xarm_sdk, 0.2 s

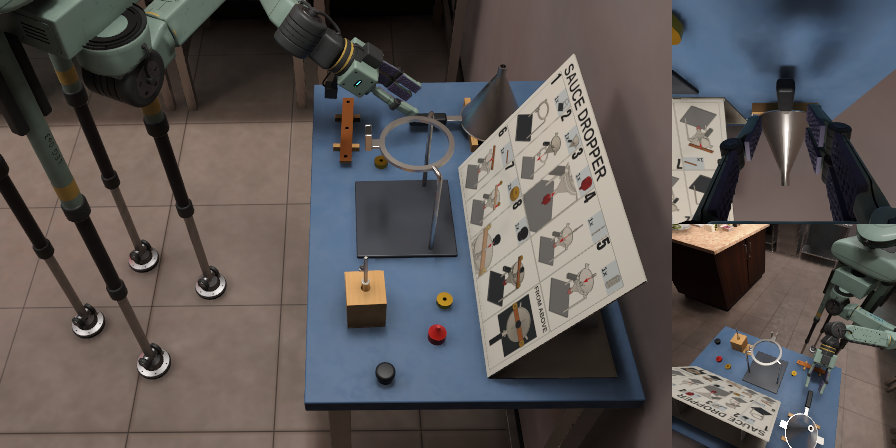R 692 230 960, 68 36 -63, -47 88 0, 46. Base. Camera 1066 -688 1859, -31 53 -79, 88 48 -3
arm.set_servo_cartesian([692.2, 229.8, 960.0, 179.9, 50.6, -152.1])
arm.set_gripper_position(327)
base.move(0.0, 0.0, 0.0)

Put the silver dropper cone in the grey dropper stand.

arm.set_servo_cartesian([700.5, 235.2, 951.0, 179.9, 50.6, -152.1])
